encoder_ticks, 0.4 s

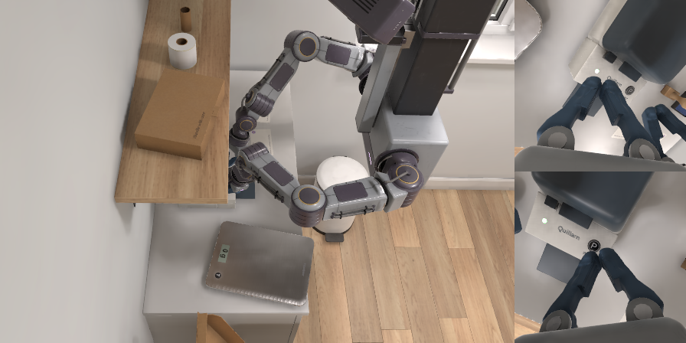R joints 116 -1 39 81 28 -16 138, 493 -28 968, 30 20 -93, 67 -74 5, 0. L joints 91 21 86 80 67 6 172, 486 73 966, 29 -22 -93, 36 -88 32, 0. Torso joints 535. Base. Camera 487 954 2253, -5 -59 -80, -100 2 5
3373,2037,2491,2972,2368,1862,3614,0,3081,2290,3032,2961,2813,2122,4007,0,535,0,0,2048

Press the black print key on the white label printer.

3302,1996,2478,2899,2358,1875,3609,0,3036,2255,3004,2903,2760,2140,3976,0,535,0,0,2048
